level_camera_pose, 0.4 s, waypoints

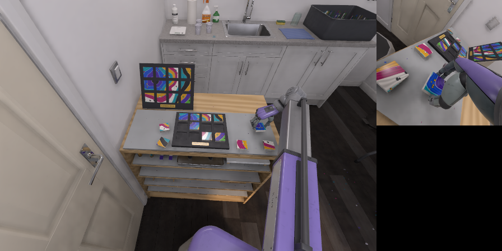R 397 686 583, 0 100 0, -100 0 -6, 50, tips 15 14 122, 24 78 123, 6 79 123, -8 29 68, -16 30 59. Base. Camera 751, 0 76 65, 100 0 0
R599672396500600500400500494050t500500500i500500500m500500500r500500500l500500500 B500500500

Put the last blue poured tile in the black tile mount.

R573671398500600500406500534035t501515497i499490499m500490498r500500496l500501498
